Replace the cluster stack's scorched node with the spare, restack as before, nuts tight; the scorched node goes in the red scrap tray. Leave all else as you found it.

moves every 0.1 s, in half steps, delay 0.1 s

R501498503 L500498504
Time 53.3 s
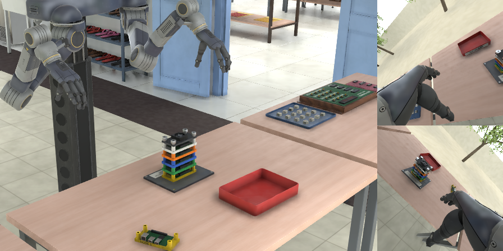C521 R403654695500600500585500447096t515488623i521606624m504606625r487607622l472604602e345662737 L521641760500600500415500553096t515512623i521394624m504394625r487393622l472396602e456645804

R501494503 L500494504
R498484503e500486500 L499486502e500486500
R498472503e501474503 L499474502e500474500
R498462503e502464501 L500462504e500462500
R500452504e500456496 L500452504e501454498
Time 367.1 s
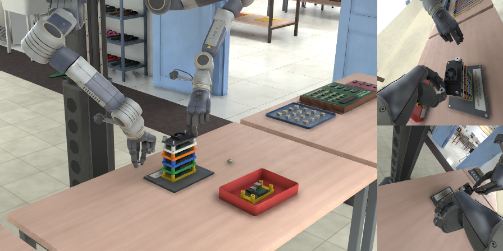C521 R461691656500600500528500596009t516534624i524559626m505557625r490543556l478542551e400588630 L505680695500600500527500596009t515467624i523442625m506443625r490459558l479460553e546570760

L499498501500612500500r499499499l500499499e494520470
L497496500500612500500e502552482
L499498501500612500500e502578482
L500498503501612499500r500499499
Rt500512496m500495498 L500498503501612499500e468544426
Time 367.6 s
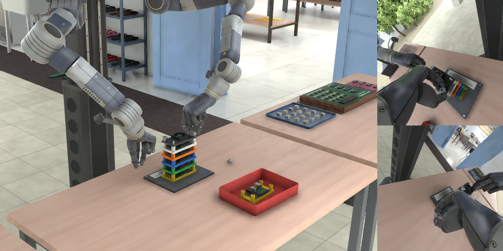C521 R461691656500600500528500596009t516534624i524559626m505557625r490543556l478542551e400588630 L505680695500600499598500522009t515467624i524442625m506443625r490458557l478459551e544577753

Re503504500 L499498501501612499500e459542426
L500498503503610500500
L500498503501610501500
L500498503500612500500e446508435
L500498503500612497500
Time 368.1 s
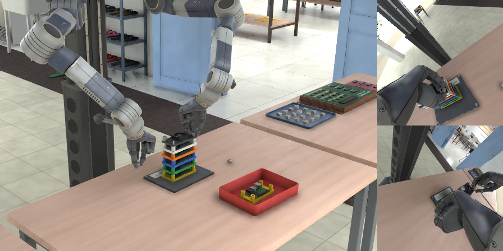C521 R460691655500600500528500596009t515535624i524558626m506558625r490543556l478542551e400588630 L505680695500600500574500433009t515466624i524442625m506442625r490457556l478459551e533586734

L500498503500612497500
L501498504500612500500
Re503500500 L501498504500610500500e478488480
L501498504499606499500e490492490
L501498504499596499500e496492496
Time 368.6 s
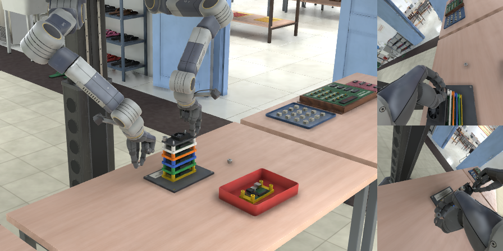C521 R460691655500600500528500596009t515535624i524558626m506558625r490543556l478542551e400588630 L505680695500600500477500403009t515466624i524442625m506442625r490457556l478459551e522583723

L500498503500560500500
L500498503500520500500
hold
hold
Lt500494498i500503499m500502499
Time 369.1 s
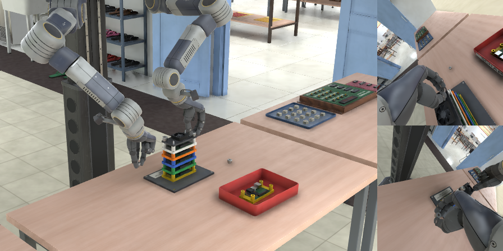C521 R461691655500600500528500596009t515535624i524558626m506558625r490543556l478542551e400588630 L505680695500600500428500431009t515467624i523442625m506442625r490457556l478459551e522581723

L500498503500496500500t500501500i500501500m500501500
L500498503500490500500t500501500i500498500m500499500
L500498503500478500500t500502500i500497500m500497500
Rt501511497i498493498m500494497 L501498501500442500500t500503500i500496500m500496500
L500500503500406500500
L500500503499390501500t500501500i500496500m500496500r500501502l500501502
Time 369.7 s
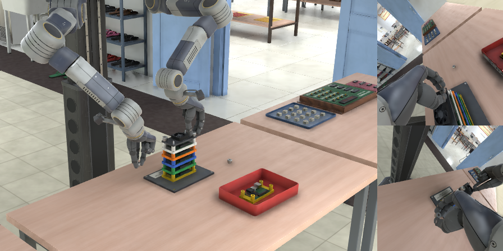C521 R461691656500600500528500596009t515535624i524558626m506558625r490543556l478542551e400588630 L505680695500600500439500421014t515469624i524440625m506440625r490457556l478459551e522583723

L500500503499388501500r500501504l500501504
L501498504500390500500l500501503
L501498504500390500500t500501500r500501506l501502503
L500500503499388501500l501502503
L498500504499388501500r500501505l501501503
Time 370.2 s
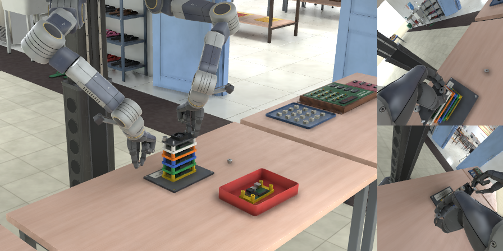C521 R461691655500600500528500596009t515534624i524558626m506557625r490543556l478542551e400588630 L506680695500600500546500411021t515471624i524435625m507435625r490459561l478460555e531591733

L498498504500390500500r500500502
L501498504500390500500m500499500r500500501l500500501
L500498503499388501500l500500501
L500500503499388501500
L498498504500388500500l500499501
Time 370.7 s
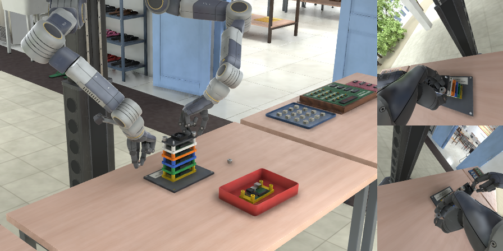C521 R461691656500600500528500596009t515534624i524558626m506557625r490543556l478542551e400588630 L506680695500600500599500487022t515472624i524435625m507435625r490460565l479462558e545593757

L498498504499390499500m500499501
L499500501499402499500
L497500500499416501500
L494500500499428501500
L496498498499450501500
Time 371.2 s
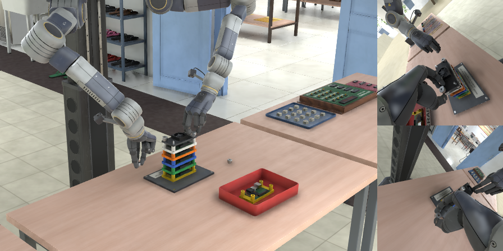C521 R461691656500600500528500596009t515534624i524558626m506557625r490543556l478542551e400588630 L506680696501600500565499576022t515472624i524435625m507434625r490460566l478461559e548578767

L499494496497470500500e477458453
L500496500499478499500e489486480
L501500504500480500500
L501500504500480500500e497500491
L499500501500478500500
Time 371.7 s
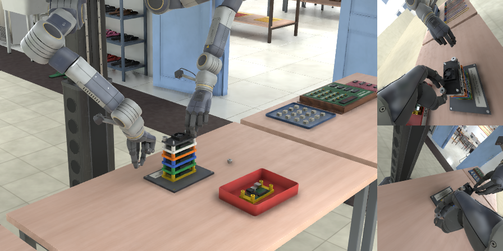C521 R460691655500600500528500596009t515534624i524558626m506557625r490543556l478542551e400588630 L505680695500600500532500595022t515472624i524435625m507434625r490460566l478461559e543565755

L497500500500478500500e497504491
L499498501500480500500
L500498503500480500500
L499500501500480500500
L497498500499468499500e500512492
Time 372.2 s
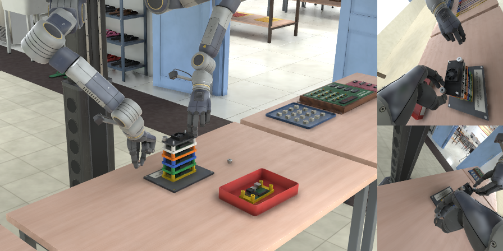C521 R461691656500600500528500596009t515534624i524558626m506557625r490543556l478542551e400588630 L506680695500600500511500599022t515472624i524435625m507434625r490460566l478461559e542565753

L499498499497434500500e511548503
L500500503500402500500e511574495
L500502506501390501500
L498500504500388500500e485600464
L499500501500388500500
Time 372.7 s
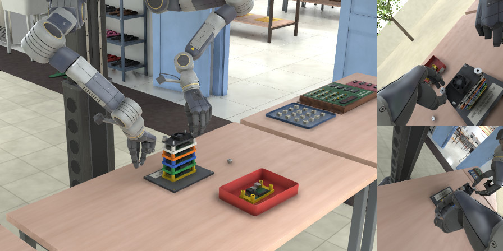C521 R461691656500600500528500596009t515534624i524558626m506557625r490543556l478542551e400588630 L506680695499600499446500584022t515472624i524435625m507434625r490460566l478461559e543579750

L499500501500388500500
L499500501500390500500e459574457
Rt502512496i498493497m501495498 L497500503501404499500e461544457
L499498501501446499500
hold
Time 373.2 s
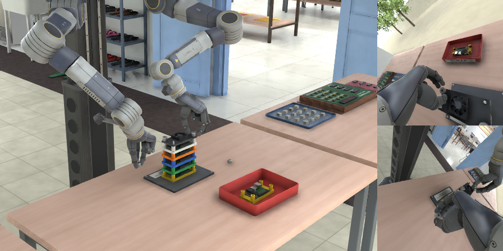C521 R461691655500600500528500596009t515534624i524558626m506557625r490543556l478542551e400588630 L506680695499600500400499506022t515472624i524435625m507434625r490460566l478461559e534600739

hold
hold
L500500503t500496500i500504500m500505500
hold
L500500503500502500500i500505500m500506499
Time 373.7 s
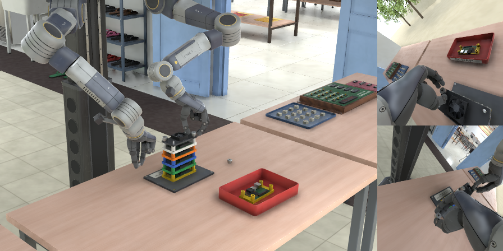C521 R461691656500600500528500596009t515534624i524558625m507557625r490543556l478542551e400588630 L506680695500600500400500492022t515472624i524435625m507434625r490460566l478461559e534601738

L500500503500504500500t500497500i500505500m500506499
L501500501497504500500t500502500i500505500m500505500
L500500503497506500500i500505500m500502500
L500500503500510500500t501496499i499501499m500500499
L499500501500520500500t501490498i499503498m499502498r500500498l501500498
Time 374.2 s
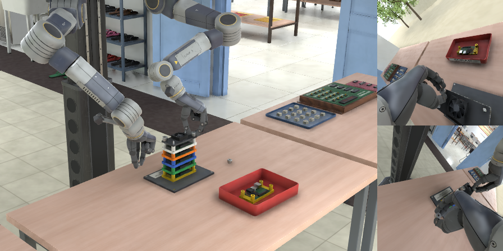C521 R461691656500600500528500596009t515534624i524558625m507557625r490543556l478542551e400588630 L506680695500600499400500495012t515470624i524443626m507443625r490460566l478461559e534601739

L499500501500556500500t501488497i499504498m499504498r500500497e519464515
L501498501500592500500t501492498i499504499m500503499r500500497l501500497e533434529
L501498501499608499500r500500497
L500498503500612500500t500492498m500503499r500500497l501500498
L500498503500612500500t500490497i499504498r500500497l500500498e542452587
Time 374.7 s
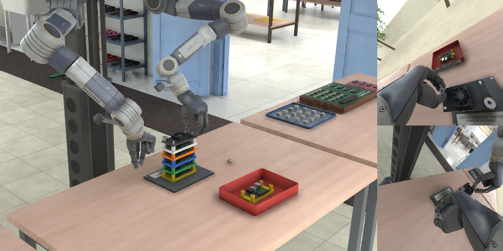C521 R460691656500600500528500596009t515534624i524558625m507557625r490543556l478542551e400588630 L505680695500600500416500554010t515468624i524443625m506443624r490460562l479461556e540590745

L500498503500612500500t500489497i499505498m500504498r500500497l500500498
L500498503497612500500i499506498m500505498l500500498e514428550
L500498500497612500500r500499498l500499498
L500498500500612500500r500499498l500499498
L500498500500612500500
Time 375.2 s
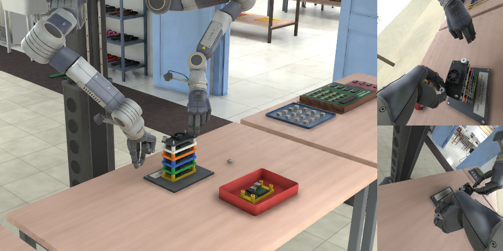C521 R461691656500600500528500596009t515534624i524558625m507557625r490543556l478542551e400588630 L505680695501600499507501600009t515467624i524443625m506443625r490460558l479460553e546573760

Rt503513496i499494498m499495498 L500498500500612500500
L499498501499612501500t499490497r499499499l500499499e492516469
L497496500500612503500e503558483
L499498501501612501500e502578482
L501500501501610499500r500498499e485568453
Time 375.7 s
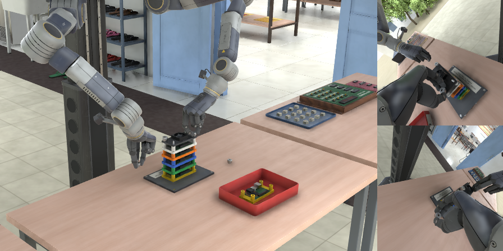C521 R461691655500600500528500596009t515534624i524558625m506557625r490543556l478542551e400588630 L505680695500600499591501542009t515467624i524443625m506443625r490459556l478459551e544573754

Re503502500 L500498503500612497500e470554434
L500498503500612497500t499492497i499506498m500504498
L500498503501612499500t499491497m500505498
L500498503501612499500t498494498i499505498m500504498
L500498503501612499500t498493498e446516435
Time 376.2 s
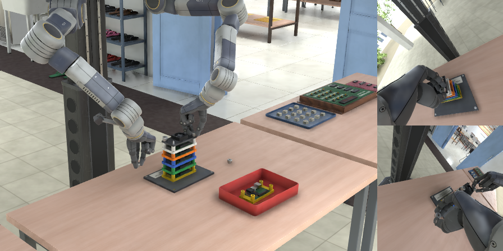C521 R460691655500600500528500596009t515534624i524558625m506557625r490543556l478542551e400588630 L505680695500600499581499441009t516466624i524442625m506443625r490457556l478459551e536585738

L501498504501612499500t497494498
L501500504500612500500
L501498504499612499500t497492497
L503498503499610499500t497490497i498506498m500504498e474484478
L501498501499608499500t499489497i498507498e489488488
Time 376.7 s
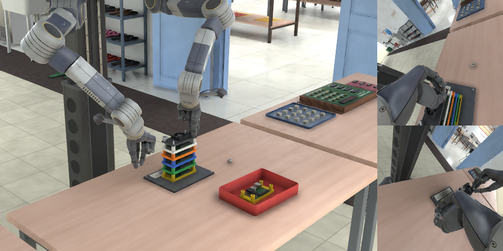C521 R460691655500600500528500596009t515534624i524558625m506557625r490543556l478542551e400588630 L505680695500600500488499401010t514467624i524442625m506443624r490457556l478459551e523583724

L501498501500598497500
L503498503501558499500e497496497
L503498500500520500500t496490497m500503499
Rt501512496
hold
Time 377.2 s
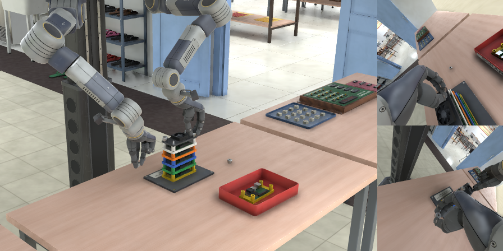C521 R460691656500600500528500596009t515534624i524558625m506557625r490543556l478542551e400588630 L505680695500600500428500431009t517467624i524442626m506444624r490457556l478459551e522581723

L500500503500500500500
hold
Lt494490496m500502499
hold
L500498503500500500500
hold
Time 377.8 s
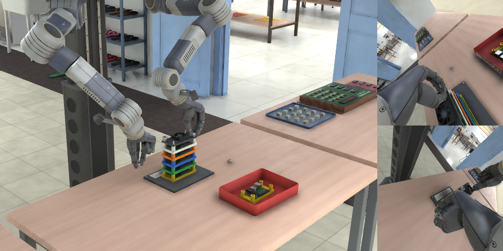C521 R461691656500600500528500596009t515534624i524558625m506558625r490543556l478542551e400588630 L505680695500600501427500431009t516467624i524442626m506444624r490457556l478459551e522581722

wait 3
L500500503497498500500t497495499i500503499m500501500
L501500501t500501500i500499500m500499500
Lt500502500i500498500m500498500
Lt500503500i500497500m500497500
L501498501t500504500i500496500m500496500
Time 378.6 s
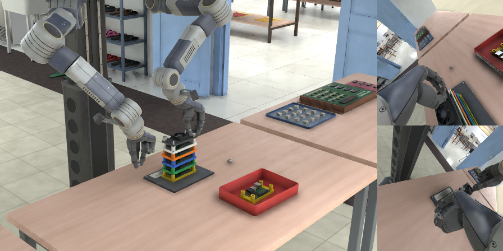C521 R460691656500600500528500596009t515534624i524558625m506558625r490543556l478542551e400588630 L505680695500600500428500430012t516468624i524440626m505444624r490457556l478459551e522581723

L501496501500496500500t500504500i500494500m500492501r500502502l500501501
L500496503500480500500t499501501m501491501r500501504l500501503
L500498503500458500500t499500501m501494501r500503504l501503504
L501498504500432500500t499500500m501498500r500501506l501501505
L501496504499412501500r500501503
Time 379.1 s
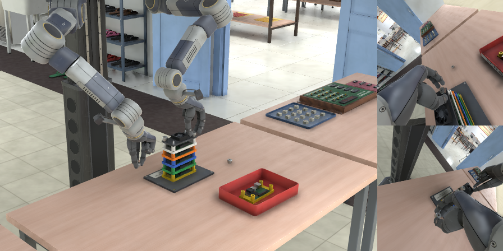C521 R461691655500600500528500596009t515534624i524558625m506558625r490543556l478542551e400588630 L505679695500600500436500423024t516472624i524434626m506434625r490458558l478460553e522583723

L501496504500402500500m500501500r500500502l500500503
L500496503500398500500r500500502
L498496504499396501500l500500502
L500496503499396501500r500500502
L500496503500396500500r500500502
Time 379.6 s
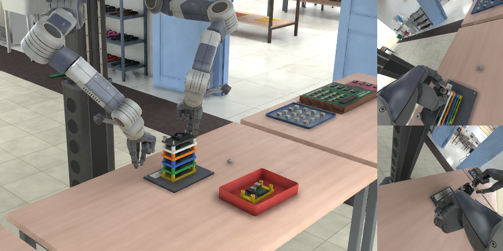C521 R461691655500600500528500596009t515534624i524558625m506558625r490543556l478542551e400588630 L505679695500600500528500404024t515472624i524433626m506434625r490460564l478461559e530589730

L500496503500396500500
L500496506499396501500
L500494506499396501500
L500494503499396501500
L500494503500396500500
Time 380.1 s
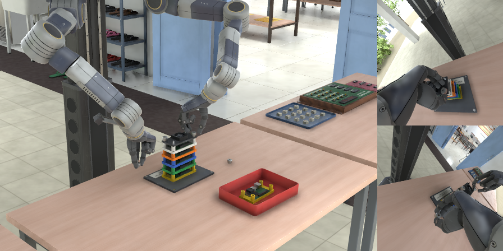C521 R461691655500600500528500596009t515534624i524558625m506558625r490543556l478542551e400588630 L506678695500600500596500471024t515472624i524433626m506434625r490460566l478461559e543592751

L498496504500394500500
L498494504499396501500e518458568
L500494503499404501500
L499496501500410500500
L497496500500428500500
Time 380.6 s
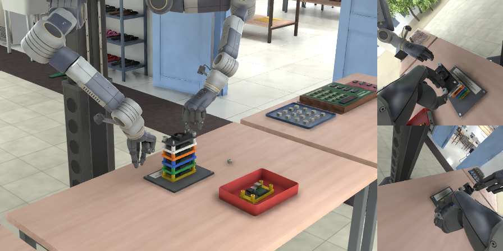C521 R461691656500600500528500596009t515534624i524558625m506558625r490543556l478542551e400588630 L506676696500600500578500563024t515472624i524433626m506434625r490460566l478461559e549582770

L497496500497452500500
L497496500497468500500
L497496500500472500500
L499496499500472500500e477464456
L500496500499472499500e485482473
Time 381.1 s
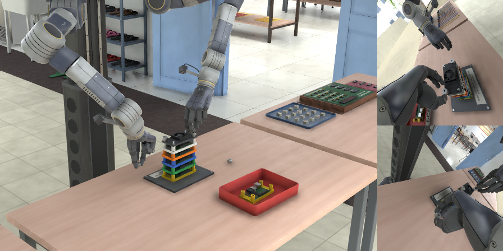C521 R461691656500600500528500596009t515534624i524558625m506558625r490543556l478542551e400588630 L505676695500600500541500591024t515472624i524433626m506434625r490460566l478461559e544563758

L500498503499472499500e493494487
L500498503500466500500e493498487
L499494501499440501500e489500474
L500492500499416501500e496520476
L498492504501418501500e510548496
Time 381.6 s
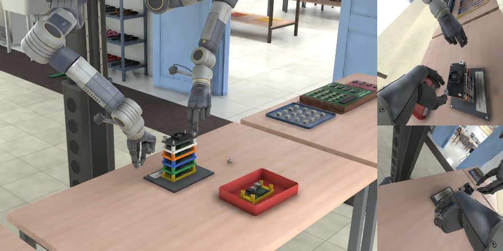C521 R461691656500600500528500596009t515534624i524558625m506558625r490543556l478542551e400588630 L506675695500600499505501600024t515472624i524433626m506434625r490460566l478461559e541560752

L500490508503434500500e518562513
L507484510501456499500e519544523
L518480516500470500500e518528536
L539486526500470500500e519522549
L553502538500462500500e517520547
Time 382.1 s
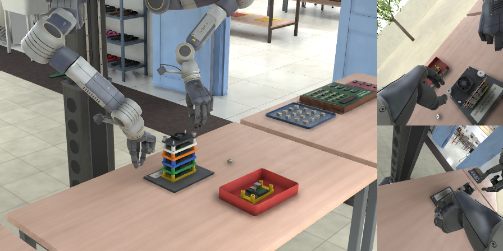C521 R461691656500600500528500596009t515534624i524558625m506558625r490543556l478542551e400588630 L508671697500600500452500588024t515472624i524433626m506434625r490460566l478461559e545572757

Rm500494497 L563530542500450500500e517556550
L564556544500442500500e513586548
L560572542499440499500e505592534
L557584539499442499500e495582515
L552588536500442500500e489580508
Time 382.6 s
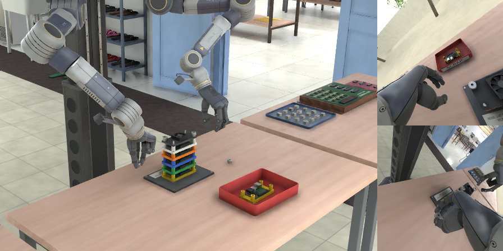C521 R461691656500600500528500596009t515534624i524558625m506557625r490543556l478542551e400588630 L522679706500600500420500561024t515472624i524433626m506434625r490460566l478461559e549588769

L549584534500444500500e483582511
L543574531500450500500e480582525
L536560526501458499500e478572526
L525542520501470499500e483548511
L515528513499482499500
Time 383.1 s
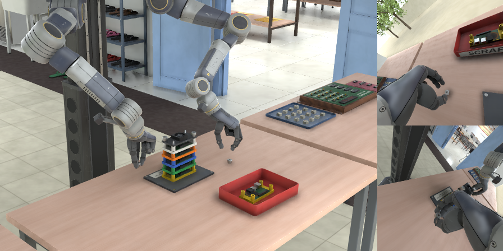C521 R461691656500600500528500596009t515534624i524558625m506557625r490543556l478542551e400588630 L537703716500600500401500510024t515472624i524433626m506434625r490460566l478461559e544610775

L506512506499492499500
L501502501500498500500
hold
hold
hold
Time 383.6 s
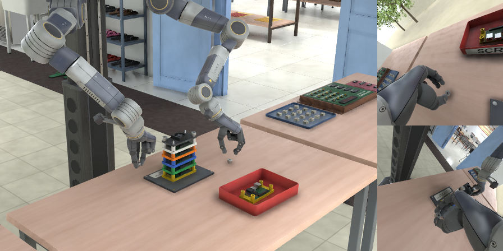C521 R461691656500600500528500596009t515534624i524558625m506557625r490543556l478542551e400588630 L539707717500600500400500501024t515472624i524433626m506434625r490460566l478461559e543613775

R500498503500496500500 L499500501
R506490506500480500500 L500510503
R512482513500458500500 L498522504
R521472519500432500500 L500532503
R528464523500412500500 L500536503
R532458528499402501500 L500530503
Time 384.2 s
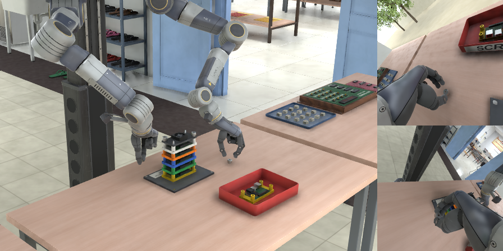C521 R463687658500600500497500600009t515534624i524558625m506557625r490543556l478542551e410587630 L539711717500600500400500502024t515472624i524433626m506434625r490460566l478461559e541616775

R532456530499398501500 L500518503
R530458529500396500500 L500508503
R530462529500396500500
R533466529499396501500
R535470530499396501500
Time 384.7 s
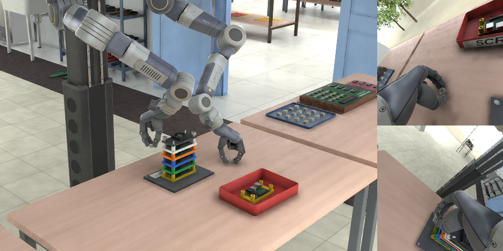C521 R472676665500600500416500554009t515534624i524558625m506557625r490543556l478542551e438581639 L539716718500600500400500502024t515472624i524433626m506434625r490460566l478461559e540619775

R536476532500396500500
R537482533500398500500
R537490533500402500500
R536498532500410500500
R531508526500426500500 L497498500
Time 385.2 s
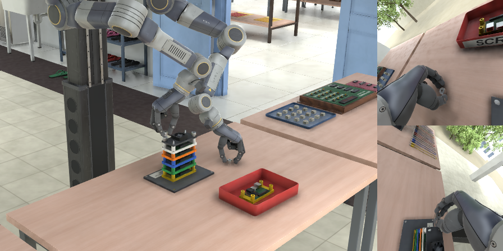C521 R482671673500600500405500469009t515534624i524558625m506557625r490543556l478542551e457575654 L539716718500600500400500502024t515472624i524433626m506434625r490460566l478461559e540619775

R521518519500444500500
R510526510500470500500
R501526504499490499500e501530499
R499516501500498497500e496526493
Re496514493
